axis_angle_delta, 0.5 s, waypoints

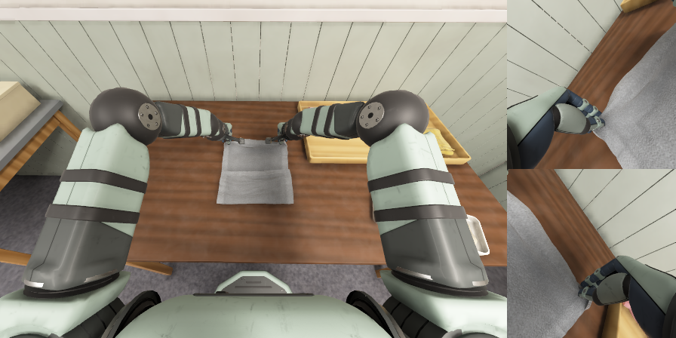R 664 -111 56, 8 0 -100, 99 8 8, 0, tips 12 31 105, 17 43 106, 2 44 106, -11 39 103. L 661 102 56, 8 0 -100, -99 7 -8, 0, tips 14 -32 106, 18 -45 106, 4 -44 107, -10 -38 103. Base. Head 0 55. Camera 128 0 623, 57 0 -82, 0 -100 0

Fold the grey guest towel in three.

right position: -0.5 0.0 0.8; rotation: -0.06 -0.98 -0.20 0.1; thumb: 0.5 3.8 -2.2; index: -0.2 -2.3 -1.2; middle: 0.2 -1.1 -0.7; ring: 0.0 0.0 0.0
left position: -0.7 0.0 0.7; rotation: 0.02 -1.00 -0.01 0.3; thumb: 0.4 -3.8 -2.2; index: -0.2 2.2 -1.1; middle: 0.1 1.4 -0.7; ring: 0.0 0.0 0.0
base: 0.0 0.0 0.0
